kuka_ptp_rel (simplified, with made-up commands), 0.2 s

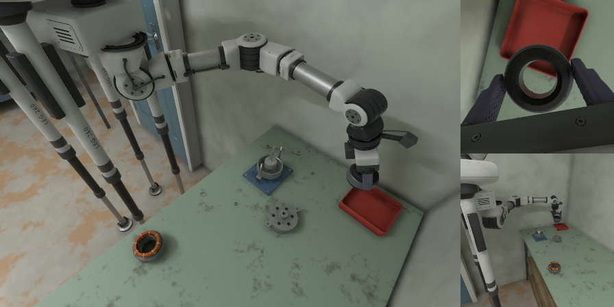R joints -45 97 93 76 99 71 -43, 937 92 147, 41 8 -91, 17 -98 -1, 79. Torso joints 630. Base. Camera 751 -406 624, -29 61 -74, 90 44 1

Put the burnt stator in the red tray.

PTP_REL {A1 7.24, A2 -3.14, A3 0.65, A4 -14.17, A5 -0.66, A6 -2.69, A7 8.93}
GRIP(69.2)
